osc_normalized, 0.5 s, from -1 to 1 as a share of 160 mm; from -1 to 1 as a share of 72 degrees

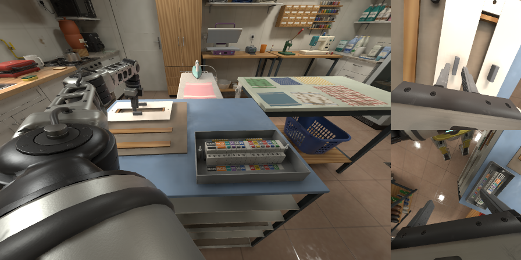R 279 -42 443, 0 0 -100, 0 100 0, 110. L 276 753 73, -13 11 -98, 63 78 0, 28. Base. Head 48 39. Camera 97 64 426, 52 58 -63, 74 -67 0

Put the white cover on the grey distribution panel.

[0.000, 0.000, 0.000, 0.000, 0.000, 0.000, -1.00, 0.018, 0.005, -0.207, 0.000, 0.000, 0.000, 0.49, 0.000, 0.000, 0.000, 0.000, 0.000]
